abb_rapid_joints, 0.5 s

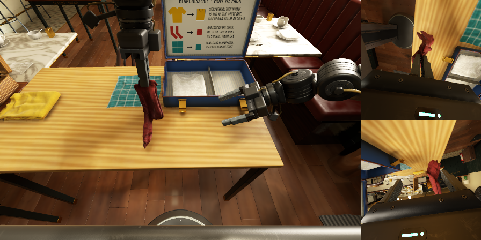R joints 96 58 -107 119 -24 20 73, 475 -149 167, 6 85 -53, -100 7 0, 100. L joints 138 9 -117 100 -66 53 84, 445 90 310, -18 1 -98, 98 -7 -18, 6. Torso joints 650. Base. Head 0 52. Camera 125 0 558, 61 0 -79, 0 -100 0
T_ROB_R: MoveAbsJ [96.4,57.7,-107.1,119.1,-23.5,19.8,73.4], vmax, fine, tool0;
T_ROB_R: g_MoveTo 100.2;
T_ROB_L: MoveAbsJ [137.6,9.1,-116.5,99.8,-65.7,53.3,84.4], vmax, fine, tool0;
T_ROB_L: g_MoveTo 5.6;
Set_torso [649.7];
Set_base [0.0,0.0,0.0];
Set_head [0.1,52.1];

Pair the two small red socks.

T_ROB_L: MoveAbsJ [135.8,8.9,-115.1,101.1,-65.0,51.2,86.9], vmax, fine, tool0;
T_ROB_L: g_MoveTo 4.3;
